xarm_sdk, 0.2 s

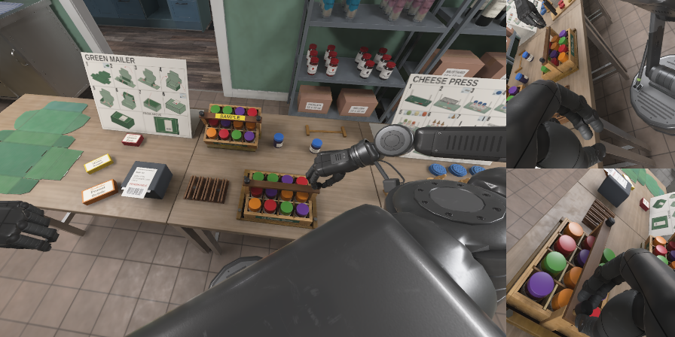R 212 -337 958, 2 3 -100, 56 83 3, 11, tips 14 32 125, 23 58 126, 7 58 126, -10 42 57, -22 42 52. L 333 319 1048, 0 0 -100, 33 94 0, 10, tips 15 -34 125, 24 -60 125, 6 -59 125, -10 -40 66, -21 -39 59. Base. Head -27 56. Camera 53 -32 1459, 50 -25 -83, -45 -89 0
right.set_servo_cartesian([211.7, -336.7, 957.9, 178.2, 0.0, 146.0])
right.set_gripper_position(98)
right.move_thumb(14.3, 31.6, 124.9)
right.move_index(23.4, 57.7, 125.5)
right.move_middle(6.7, 57.6, 125.6)
right.move_ring(-9.8, 42.3, 57.2)
right.move_little(-21.8, 41.7, 52.0)
left.set_servo_cartesian([332.5, 319.2, 1048.0, -180.0, 0.2, 160.5])
left.set_gripper_position(92)
left.move_thumb(15.0, -33.8, 124.6)
left.move_index(24.0, -59.5, 125.0)
left.move_middle(6.1, -59.0, 125.3)
left.move_ring(-9.9, -40.4, 65.9)
left.move_little(-21.5, -39.2, 59.4)
base.move(0.0, 0.0, 0.0)
head.move(-27.0, 56.0)

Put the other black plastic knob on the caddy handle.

right.set_servo_cartesian([212.7, -336.0, 948.9, 177.2, 0.4, 146.0])
right.set_gripper_position(0)
right.move_thumb(15.4, 39.4, 123.2)
right.move_index(22.7, 53.9, 124.3)
right.move_middle(6.4, 53.5, 124.0)
right.move_ring(-9.9, 42.5, 57.0)
right.move_little(-21.3, 41.1, 52.3)
left.set_servo_cartesian([332.4, 319.3, 1047.9, -179.9, 0.1, 160.5])
left.set_gripper_position(91)
left.move_thumb(15.0, -34.7, 124.5)
left.move_index(24.0, -59.6, 125.0)
left.move_middle(6.1, -58.9, 125.3)
left.move_little(-21.3, -39.2, 59.3)
base.move(0.1, 0.0, 0.0)
